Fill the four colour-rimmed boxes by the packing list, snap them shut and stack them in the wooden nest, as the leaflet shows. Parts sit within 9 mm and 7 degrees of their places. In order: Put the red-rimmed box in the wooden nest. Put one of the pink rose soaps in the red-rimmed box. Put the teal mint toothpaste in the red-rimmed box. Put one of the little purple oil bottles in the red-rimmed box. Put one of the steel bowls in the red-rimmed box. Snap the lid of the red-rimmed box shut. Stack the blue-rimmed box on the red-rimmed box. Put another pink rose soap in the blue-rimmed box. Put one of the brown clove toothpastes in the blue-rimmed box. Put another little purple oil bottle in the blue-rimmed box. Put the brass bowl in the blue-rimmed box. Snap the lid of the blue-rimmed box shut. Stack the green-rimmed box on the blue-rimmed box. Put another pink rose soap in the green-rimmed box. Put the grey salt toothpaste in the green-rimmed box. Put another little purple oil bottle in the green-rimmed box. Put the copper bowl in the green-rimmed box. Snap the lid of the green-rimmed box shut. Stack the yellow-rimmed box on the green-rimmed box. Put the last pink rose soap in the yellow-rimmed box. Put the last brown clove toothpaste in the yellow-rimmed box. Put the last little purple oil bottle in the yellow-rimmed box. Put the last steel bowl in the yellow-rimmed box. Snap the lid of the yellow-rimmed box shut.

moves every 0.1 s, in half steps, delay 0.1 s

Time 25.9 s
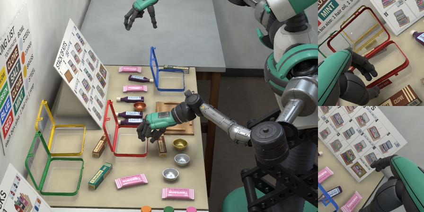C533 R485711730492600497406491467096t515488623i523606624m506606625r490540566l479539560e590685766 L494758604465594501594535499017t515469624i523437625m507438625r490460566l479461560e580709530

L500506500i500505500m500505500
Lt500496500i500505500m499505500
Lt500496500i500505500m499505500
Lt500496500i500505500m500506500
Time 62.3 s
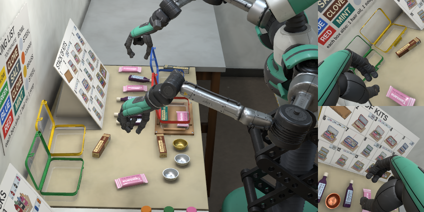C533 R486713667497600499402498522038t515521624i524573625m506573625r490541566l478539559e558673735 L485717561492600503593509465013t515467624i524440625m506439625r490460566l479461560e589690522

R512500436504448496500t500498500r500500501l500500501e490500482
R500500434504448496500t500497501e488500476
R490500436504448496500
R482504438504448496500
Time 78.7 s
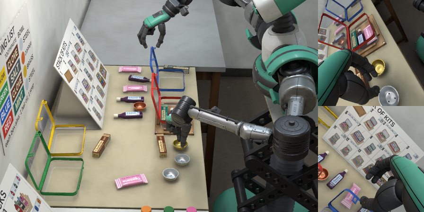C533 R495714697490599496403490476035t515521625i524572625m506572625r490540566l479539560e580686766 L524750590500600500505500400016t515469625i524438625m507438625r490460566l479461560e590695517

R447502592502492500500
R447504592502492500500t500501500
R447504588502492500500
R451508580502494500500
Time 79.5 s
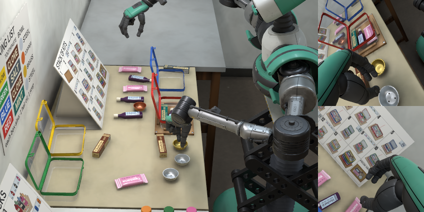C533 R476719728492600496406492467035t515522625i524572625m506572625r490540566l479539560e581687766 L524750590500600500505500400016t515469625i524438625m507438625r490460566l479461560e590695517

hold
hold
hold
hold
L502520496
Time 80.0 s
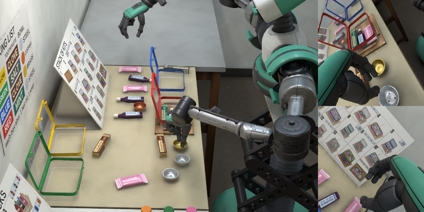C533 R476719728492600497406491467035t515522625i524572625m506572625r490540566l479539560e581688766 L524750590500600500505500400016t515469625i524438625m507438625r490460566l479461560e590695517

L502540492
L502546492
L500540496
L500532498498500500500
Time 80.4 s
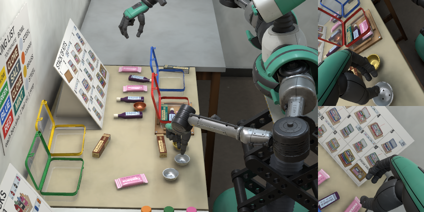C533 R476719728492600497406491467035t515522625i524572625m506572625r490540566l479539560e581688766 L524758589500600500505500400016t515469625i524438625m507438625r490460566l479461560e590696517

L500524500t500496500i500503500m500503500
L502514500t500494500i500505500m500505500
L502506500i500505500m500505500
L500502500t500495500i500506500m500505500
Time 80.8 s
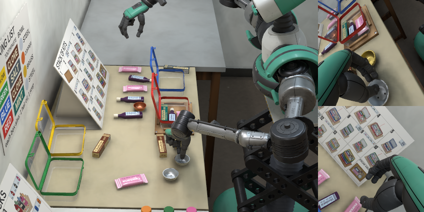C533 R476719728492600497406491467035t515522625i524572625m506572625r490540566l479539560e581688766 L524763589500600500505500400008t515464625i524441626m507442625r490460566l479461560e589698517

Lt500495500i500506500m500505500
Lt500495500i500506500m500505500
Lt500498499i500502499m500501499
L500496500t501493497i499503498m499502498r500500499l500500499
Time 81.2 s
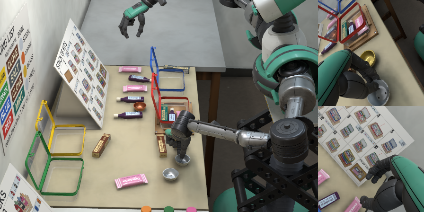C533 R476719728492600497406491467035t515522625i524572625m506572625r490540566l479539560e581688766 L524763589500600500505500400000t515461625i524447626m507446626r490460566l479461560e589698517

L500484500t501488495i498504497m499504497r500500497l501500497
L500466500502498500500t502487495i498506497m499506497
L502446500502490500500t502489496r500500497l501499497
L500430504502480500500i499506498r500500497l501500497
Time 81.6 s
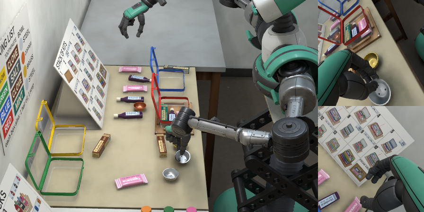C533 R476719728492600497406491467035t515522625i524572625m506572625r490540566l479539560e581688766 L524758589500600500507500400000t515459624i523447625m506447624r490460563l479461557e590697517

L498422524502468500500l500500498
L496426548502456500500t501490496m500504498r500500497l500500498
L496446576504450500500
L497468596504450498500t501488496m500505498r500499497l500499498e458500510
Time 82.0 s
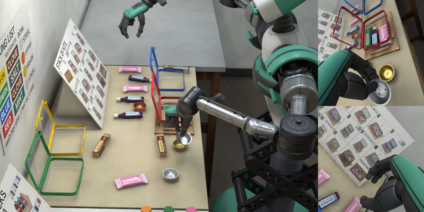C533 R476719728492600497406491467035t515522625i524572625m506572625r490540566l479539560e581688766 L523743596499600501533501406000t515459624i524447625m506447624r490460560l479461554e593694516

L495484604504450494500l500499498e430502520
L495490604504450492500
L495496604502450492500r500499499l500499499
L495498604500450496500
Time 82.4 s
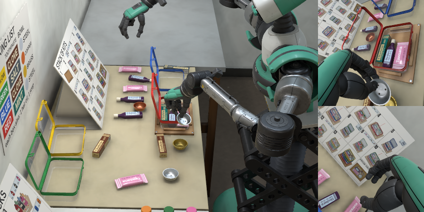C533 R476719728492600497406491467035t515522625i524572625m506572625r490540566l479539560e581688766 L523739617503600503566501425000t515458624i524447625m506447625r490459557l479460552e580695520

L497502604498450500500
L499502606498450504500i498506498r499499499l500499499
L499502604498450510500e393504619
L497504602498450512500e405502635
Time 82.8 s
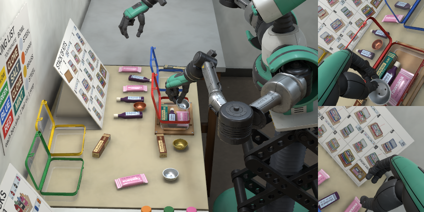C533 R476719728492600497406491467035t515522625i524572625m506572625r490540566l479539560e581688766 L521739642499600503591503458000t514458624i523447625m506447625r490458556l478458551e550697543

L497508598498452510500e421504645
L499512592498454508500
L498522566498462504500
L500528540498472502500
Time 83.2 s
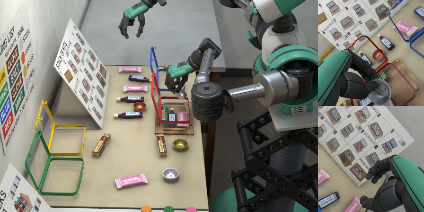C533 R476719728492600497406491467035t515522625i524572625m506572625r490540566l479539560e581688766 L521741660492600502599508487000t514458624i523447625m506447625r490458556l478458551e539698566

L502520516498484502500
L502506504
hold
L500500500
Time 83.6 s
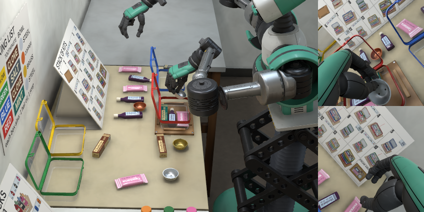C533 R476719728492600497406491467035t515522625i524572625m506572625r490540566l479539560e581688766 L521744663491600500600509497000t514458624i523447625m506447625r490458556l478458551e537701576

L500502500
L502516498500502500500
L504532498500504498500
L504540498500504498500
L502542498e504512496
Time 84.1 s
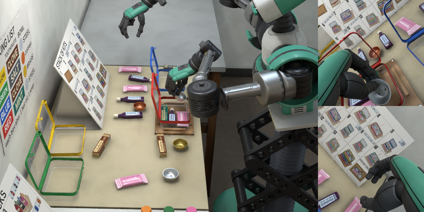C533 R476719728492600496406491467035t515522625i524572625m506572625r490540566l479539560e581688766 L521748663491600500600509495000t514458624i523447625m506447625r490458556l478458551e537702576

L500540500
L500536500
L502528500
L502520498t500492497i499505498m500504498r500499500
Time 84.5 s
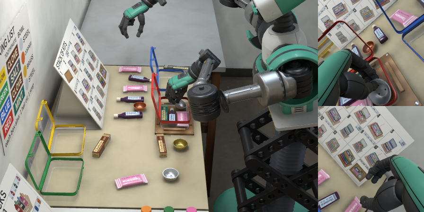C533 R476719728492600497406491467035t515522625i524572625m506572625r490540566l479539560e581688766 L521756663492600500600508494000t514458624i523447625m506447625r490458556l478458551e538705575

Lt500497499i500502499m500501499
L504504500t500501500i500500499m500500499r500501500
Lt500502500i499500500m500500499r500501500
L502498500t500501500i499501500
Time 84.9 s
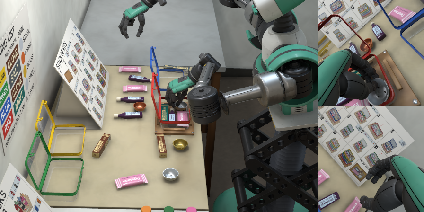C533 R476719728492600497406491467035t515522625i524572625m506572625r490540566l479539560e581688766 L521759663492600501600508495000t514459624i524445626m506445625r490458556l478458551e538707575

L498492500t500501500i499500500m499500500
L496488500t500504500i500497499m500497500
L494480500t500507500i501493500m500494500r500500503l500502504
L496476500t501506500i501495500m501496500r500501503l500501503
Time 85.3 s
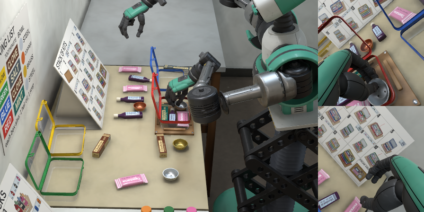C533 R476719728492600497406491467035t515522625i524572625m506572625r490540566l479539560e581688766 L521758663492600501599508494002t514461624i522444625m506444625r490458556l478458551e538706575

L498484500r500501507l501502506
Ll501500503
L500498500l500500503
Lr500500502l500500502
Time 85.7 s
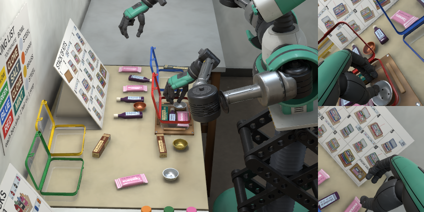C533 R476719728492600497406491467035t515522625i524572625m506572625r490540566l479539560e581688766 L520755663492600500600508494013t515467624i523439625m507440625r490460563l478460556e538705575

Lr500500502
Lr500500502
L500484500i500499500m500499500l501500501
L500458500e496478500
L498428500500500498500t500499500i500501500m499500500l500501501e494464500
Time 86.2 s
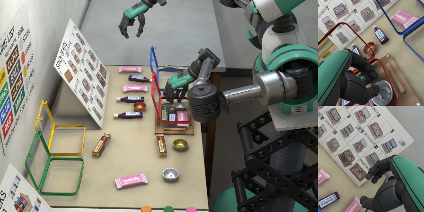C533 R476719728492600497406491467035t515522625i524572625m506572625r490540566l479539560e581688766 L520753663492600501599508494013t515467624i523439625m507440625r490460566l478460559e538705575

L498406500t500495499i500504499m499503499r500500499l500500499e494458502
L496394500500498496500t500500501i500501500m500500501r500501500l500500501e494456504
L492390498500498496500t500497500i500501500m500501500r500500499l501500500e496452504
L478396492500498496500t500501501m500501501r500500501
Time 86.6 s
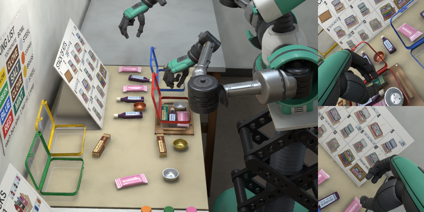C533 R476719728492600497406491467035t515522625i524572625m506572625r490540566l479539560e581688766 L520735663493600501600507495009t515465624i523441625m506441625r490460565l478461559e536696575

L456408482500498496500t500498500m500501500
L432432472500500496500t500494498i500503499m500503499r500500499l500500499
L414460465500500496500t500499500i500499500m500501500r500500501l500500501
L404484461500498498500t500497499i500501500m500502499r500500499l500500499
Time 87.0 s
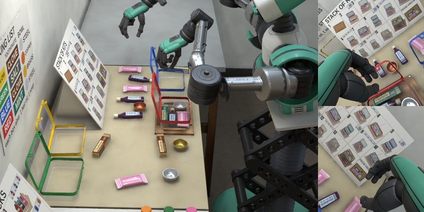C533 R476719728492600496406491467035t515522625i524572625m506572625r490540566l479539560e581688766 L512716659497600500600503496006t515463624i524442625m506442625r490460566l479461559e537688573

L406500461500498498500t500502501i500500501m500501501r500500501l500500501e506498476
L424514467t500498501i500504501m500504501
L450528478500498500500t500498501i500504500
L478556488t500496500i500506499m500506499
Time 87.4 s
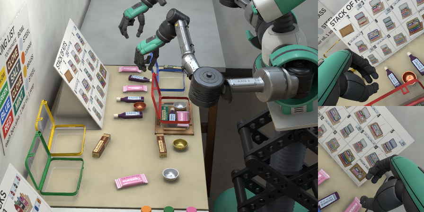C533 R476719728492600497406491467035t515522625i524572625m506572625r490540566l479539560e581688766 L493715652499600500600501497004t515462624i524443626m506444626r490460566l479461560e538688569

L500590496500500500500i500503499m500502499
L524584500t500493498i499504499m500504498r500500498l500500499
L546538500t501489495i499506498m500505497r500500497l501500497e506514484
L560498500t501487495i498507498m500506497r500500497
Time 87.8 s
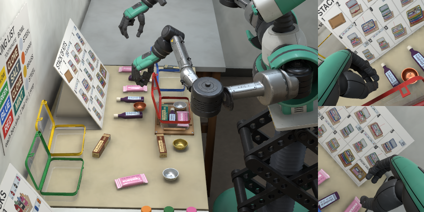C533 R476719728492600497406491467035t515522625i524572625m506572625r490540566l479539560e581688766 L491730651500600500600500497000t515458624i524448625m506448625r490460566l479461560e539696567

L568486500t500496498i499502499m500502499r500500497l501499497
L572490500t500499500i500501500m500501500r500500497
L572498500r500500497l500500498
L570510500500500498500r500499498l500500498e502504496
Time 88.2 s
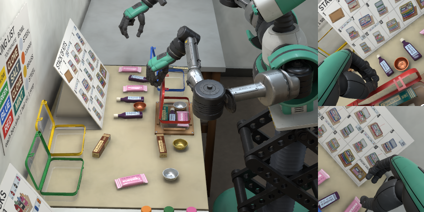C533 R476719728492600496406491467035t515522625i524572625m506572625r490540566l479539560e581687766 L505729650499600500600501497000t515457624i523448625m506449625r490460562l479460556e539696564

L568520500t500497499e502506498
L564532500e500512500
L560542500l500500501
L552550500
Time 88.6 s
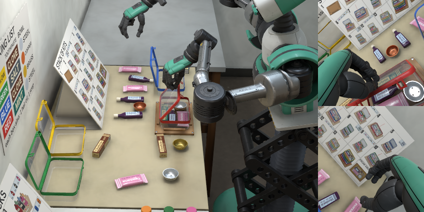C533 R476719728492600496406491467035t515522625i524572625m506572625r490540566l479539560e581688766 L520733650499600500600501497000t515458624i524449625m507449625r490459560l479460554e540697563

L544554500
L534554500
L522544500
L512532500
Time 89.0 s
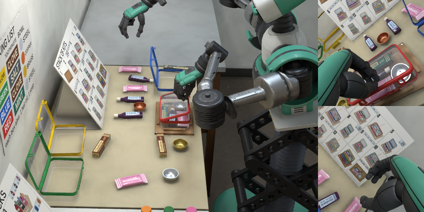C533 R476719728492600497406491467035t515522625i524572625m506572625r490540566l479539560e581688766 L529744649499600500600501497000t515458624i524449625m507449625r490459560l478460555e540704563

L506524500
L504520498
L502514498
L500512500t500495499i499503499m499502499r500500501e500498500
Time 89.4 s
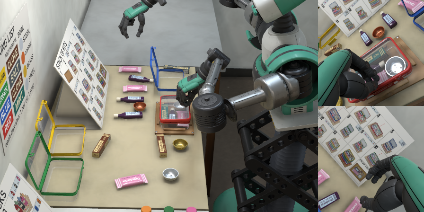C533 R476719728492600497406491467035t515522625i524572625m506572625r490540566l479539560e581688766 L531750649499600501600501497000t515458624i524449625m507449625r490459560l478460555e541707563

L500510500r500499499l500499499
L500506500t500497499i499502499l500500499
Lt501492497i499504498m500504498
L500506500498500498500t501487495i498506497m500506497l501500499
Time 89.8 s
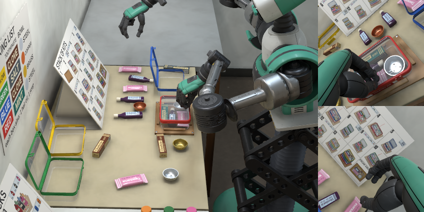C533 R476719728492600497406491467035t515522625i524572625m506572625r490540566l479539560e581688766 L531752650499600501600501497000t515457624i524449625m506449625r490458559l478460554e541706563

Lr499499498l500499498
hold
R504492494502494500500t500501500i500499500m500499500 L498492494r500499498l500499498
R514476482502484498500 L494468490500502500500r500499498
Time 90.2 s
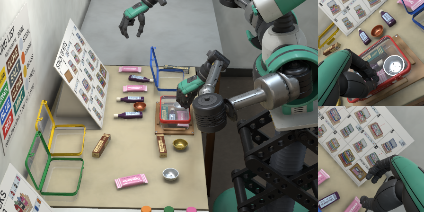C533 R476719728492600497406491467035t515522625i524572625m506572625r490540566l479539560e581688766 L531752650500600500600500497000t515456624i523449625m506450624r490457558l478459552e541706563

R532470464502474494500t500503500 L482450472500504502500t501490496i499505498m500505498r500500499
R554478446504464492500t500507498i500497499m500497499r500500499l500500499 L466450442500508502500t501496498i500501499m500501499r500501502l501502502
R566490432506460492500t500502500i500499500m500499500r500500501l501500500 L451458420500510502500t500504500i500496500m500496500r500502507l501502506
R570494428506460492500t500504499i500498500m500497499r500500499l500500499e508492502 L447466412502508504500t500506501i500495501m500494501r500502508l501502507e557470404
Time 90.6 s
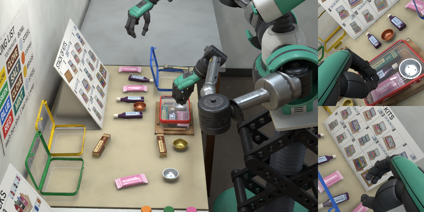C533 R485715720497600498415496447027t515527624i524569625m506569625r490540565l478539559e581687766 L525743641499600500600501493000t515457623i524448625m506449625r490458558l479460553e544702555

R570498428506458492500t500499501i500500501m500499501r500500501l500500501 L447470412502508504500t500507501i500495501m500494501l500501505
R570500428506458492500t500502500i500499500m500499500r501500500l501500500 L445470412500510502500r500501503
R570508428506458492500t500507498i499496499m500496499r500500498l501500499 L445472412500510502500t500503500i500498500m500498500l500500501
R568516428506458492500t500501500i500499500m500499500r500501500l501500500 L445470412500508504500r500500501
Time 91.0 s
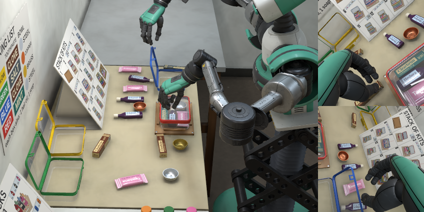C533 R500714704501600503435503424025t515528624i524568625m506568625r490540566l479539559e582686766 L513736622497600500599503486006t515464624i524443626m506443625r490460565l479461559e557697536

R566530432506460494500t500504499i500498499m500498499r500500499l500500499 L445472410500508504500t500502500i500498500m500498500
R560546440508460494500t499497502i501500501m500500501r500500501l500500501 L445474410500508504500t500501500i500499500
R546566452508458494500t500499500 L445474412502508502500t500502500i500498500m500498500
R530584468508458496500t500506498i500497499m500497499r500500499l500500499e476512488 L445472412502508502500t500501500i500499500
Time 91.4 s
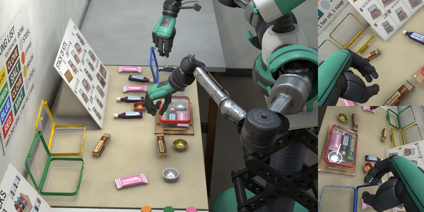C533 R514722691503599510461511408021t515530624i524566625m506566625r490540565l479539559e580687766 L502731603496600501598505480009t515465624i524441626m506441625r490460566l479461559e571695525

R516592484508460496500t500501500i500497500m500497500r500500501l500500501e476514488 L445474412500508504500t500502500i500498500m500499500
R506592492508462498500t500503500i499497500m500498500r499500500l500501500e476518488 L445474412500508504500t500501500i500499500m500499500
R502582498508468500500t500497502i500500501r500500501l500500501 L447474410500508504500t500502500i500498500m500498500
R502564500506474500500t500501500i500499500m500499500 L447472410500508504500t500501500i500499500m500499500
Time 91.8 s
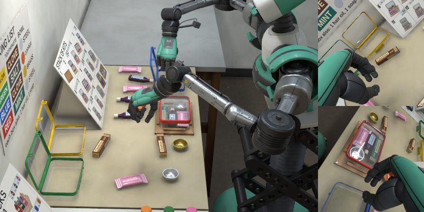C533 R516744688501598518492518402016t515533624i523563625m506563625r490540566l479539559e574691763 L488724582494600502596506473013t515467624i524439626m506439625r490460566l479461559e580693520

R502540500504482500500t500498500 L447474412500508504500t500501500i500499500m500499500e504492498
R500516500t500499500 L449476416500508502500t500501500i500499500m500499500e496490502
L458478428500506502500
R500500500 L466482444500504504500t500501500
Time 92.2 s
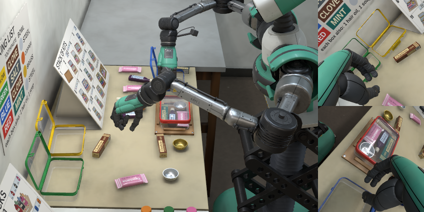C533 R517749688500598520500520402016t515531624i524563625m506562625r490540566l479539560e572693762 L478720567493600503594507467016t515468624i524438625m506438625r490460566l479461559e580692520

L478490464
L492496484498502502500
hold
L500498500
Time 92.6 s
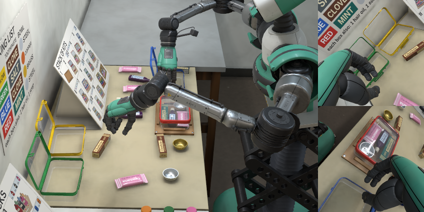C533 R517749688500598520500520402017t515531624i524563625m506562625r490540566l479539560e572693762 L474718560492600503593509465017t515469624i524438626m506438625r490460566l479461559e578691521

L500498500
hold
R502510500
R502528502500502500500
R504540502
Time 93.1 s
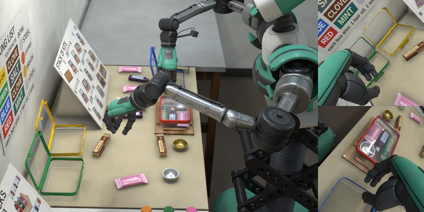C533 R517751688500598520500520402017t515531624i524563625m506562625r490540566l479539560e572693762 L474718560492600503593509465017t515469624i524438626m506438625r490460566l479461559e578691521

R502540500
R500534500
R500526500
R502518500t500505500i500495500m500496500
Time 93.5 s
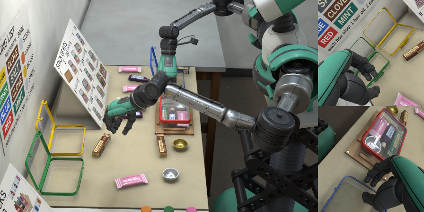C533 R517759688500598519499519402017t515531624i524563625m506562625r490540566l479539560e572695762 L474718560492600503593509465017t515469624i524438626m506438625r490460566l479461559e578691521

R502510500
R500504500t500505500i500495500m500495500
Rt500504500i500494500m500495500
Rt500504500i500495500m500495500
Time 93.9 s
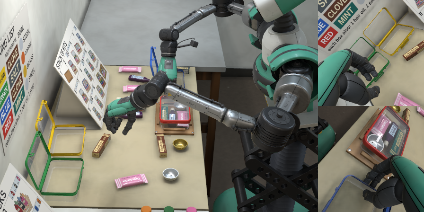C533 R517761688500598519499519402006t515536624i524558626m506558625r490540566l479539560e572696761 L474718560492600503593509465017t515469624i524438626m506438625r490460566l479461559e578691521

Rt500504500i500494500m500495500
Rt500502500i500498500m500497500
Rt501508497i499496498m500498498r500500499l500500499
R500498500t502516493i498493496m499495496r500500497l501500497
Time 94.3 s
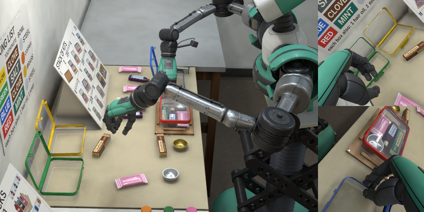C533 R517761688500598519499519402001t515538625i524553626m506554626r490540566l479539560e572696761 L474718560492600503593509465017t515469624i524438626m506438625r490460566l479461559e578691521

R500486500t502520491i497491495m499492495
R500468500r500500497l501501497
R502446500t502518493r500500497l501500497
R500428496r500500497l500500498
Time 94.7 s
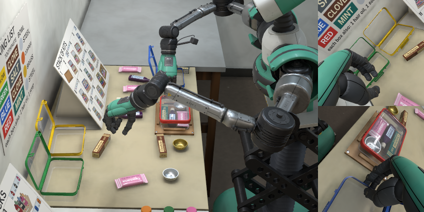C533 R517756688500598519499519402000t515540624i523553625m506554624r490540562l479540556e572696762 L474718560492600503593509465017t515469624i524438626m506438625r490460566l479461559e578691521

R500416480500502498500r500500497l500500498
R500416460e474470486
R502436434i498491497r500501497l500501498
R503462412
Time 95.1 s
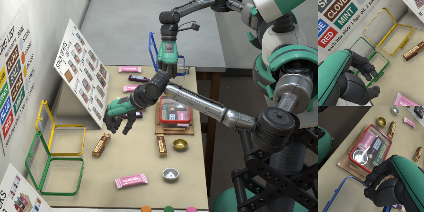C533 R517740682500598519498519402000t515540624i523553625m506553624r491540559l479540554e570691760 L474718561492600503593509465017t515469624i524438626m506438625r490460566l479461559e578692521

R503478400502502500500
R503488398r499501499l500501499
R503494396e442486438
R503498396e444488432
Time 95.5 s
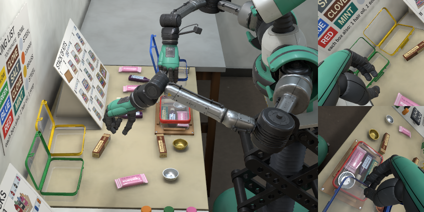C533 R518735661501598520497520402000t515540624i523553625m506553624r490541557l479541552e557688750 L474718560492600503593509465017t515469624i524438626m506438625r490460566l479461559e578692521

R503498396500502502500r500501499l500501499e448488428
R505504398e451492424
R503504402e459492424
R503508410
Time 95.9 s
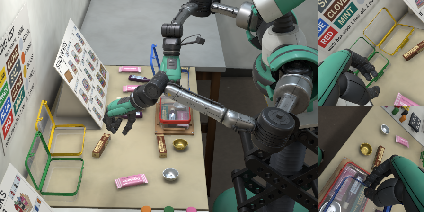C533 R519736639501598521497521402000t515540624i523553625m506553624r490542556l478542551e545686734 L474718560492600503593509465017t515469624i524438626m506438625r490460566l479461559e578692521

R504518434
R502528462
R500522486500502502500
R500508498
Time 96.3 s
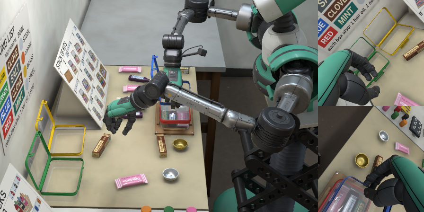C533 R520740626501598521496521402000t515540624i523553625m506553624r490542556l478542551e540687722 L474718560492600503593509465017t515469624i524438626m506438625r490460566l479461559e578692521

hold
hold
R500498500
hold
R500504502500498500500
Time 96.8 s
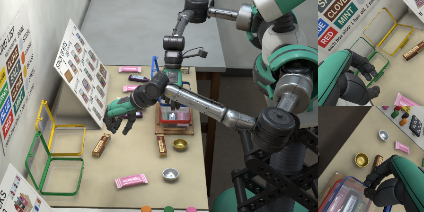C533 R520740626501598521496521402000t515540624i523553625m506553624r490542556l478542551e540687721 L474718560492600503593509465017t515469624i524438626m506438625r490460566l479461559e578691521

R500512504504496502500
R500520504
R500522502
R502522500
